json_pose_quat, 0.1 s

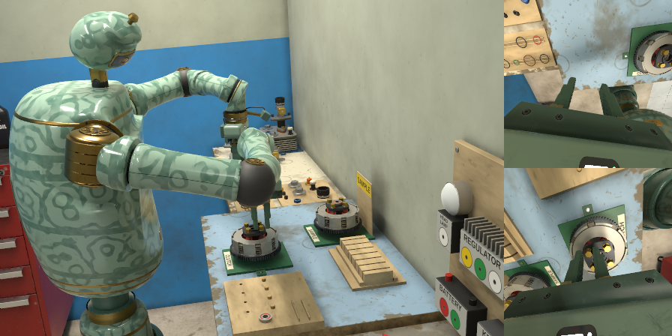R 408 -17 947, 0 0 -100, -100 5 0, 19. L 388 221 1045, 0 0 -100, -34 -94 0, 45. Base. Camera 242 -1300 1519, 11 94 -31, 99 -14 -7
{"right": {"position": [0.408, -0.017, 0.947], "rotation": [0.002, 0.689, -0.724, 0.000], "gripper": 0.019}, "left": {"position": [0.388, 0.221, 1.045], "rotation": [0.001, -0.985, 0.174, 0.001], "gripper": 0.045}, "base": [0.000, 0.000, 0.000]}

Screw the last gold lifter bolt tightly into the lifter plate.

{"right": {"position": [0.408, -0.018, 0.947], "rotation": [0.001, 0.754, -0.656, 0.000]}}
